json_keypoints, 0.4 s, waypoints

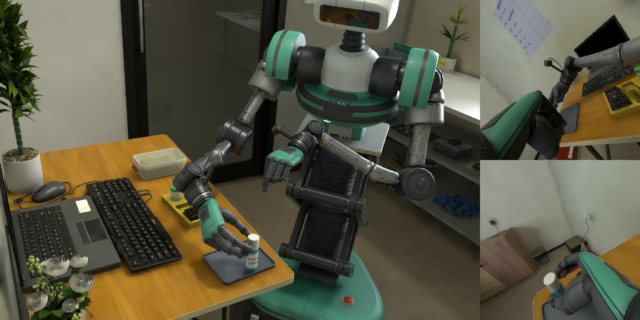R 641 -82 84, -22 81 -55, 97 24 -3, 39, tips 15 20 124, 24 74 126, 7 74 126, -10 40 66, -22 39 60. L 431 -112 115, 51 -14 -85, -82 23 -52, 0, tips 21 -44 80, 17 -47 124, 6 -44 74, -10 -41 66, -22 -38 60. Base. Camera 1493 221 760, -83 -32 -45, -39 92 5
{"right": {"points": [667.3, -179.1, 149.6, 612.7, -89.1, 84.9, 670.0, -74.8, 83.3], "thumb": [14.8, 19.7, 124.5], "index": [24.0, 73.6, 125.6], "middle": [6.5, 74.0, 125.8], "ring": [-9.8, 40.2, 65.7], "little": [-21.7, 39.2, 59.7]}, "left": {"points": [370.2, -95.9, 217.5, 422.9, -109.9, 110.1, 439.3, -114.5, 120.6], "thumb": [21.2, -44.0, 80.2], "index": [17.3, -46.8, 124.2], "middle": [6.1, -43.6, 74.3], "ring": [-10.2, -40.7, 66.3], "little": [-22.0, -38.5, 59.9]}, "base": [0.0, 0.0, 0.000]}

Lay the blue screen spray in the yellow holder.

{"right": {"points": [664.3, -167.7, 140.3, 609.7, -77.7, 75.5, 667.2, -63.4, 74.1], "thumb": [14.8, 19.5, 124.5], "index": [24.0, 73.7, 125.6], "ring": [-9.9, 40.2, 65.1], "little": [-21.0, 39.0, 59.2]}, "left": {"points": [370.2, -96.1, 217.5, 422.8, -110.1, 110.2, 439.2, -114.7, 120.7], "thumb": [21.5, -44.2, 80.4], "index": [16.7, -48.1, 125.0], "middle": [5.8, -44.0, 74.6], "ring": [-10.1, -40.8, 66.8], "little": [-22.1, -38.8, 60.3]}}
